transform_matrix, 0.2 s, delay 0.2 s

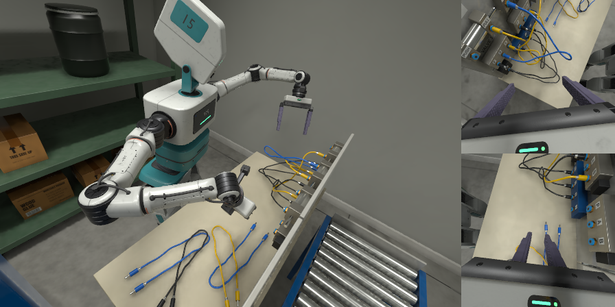R 438 -257 150, 14 49 -86, 95 -31 -1, 34. L 516 252 266, 14 -43 -89, -96 -30 0, 128. Base. Camera 502 -760 764, -22 78 -59, 92 36 14
right matrix: 0.270 0.952 0.143 0.438 0.819 -0.306 0.485 -0.257 0.506 -0.014 -0.862 0.150; gripper: 0.034
left matrix: 0.262 -0.955 0.137 0.516 -0.851 -0.296 -0.434 0.252 0.456 -0.003 -0.890 0.266; gripper: 0.128
base: 0.000 0.000 0.000

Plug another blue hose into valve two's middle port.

right matrix: 0.231 0.963 0.139 0.489 0.820 -0.269 0.506 -0.213 0.524 -0.003 -0.852 0.101
left matrix: -0.004 -1.000 -0.005 0.487 -0.909 0.006 -0.416 0.279 0.416 0.003 -0.909 0.251
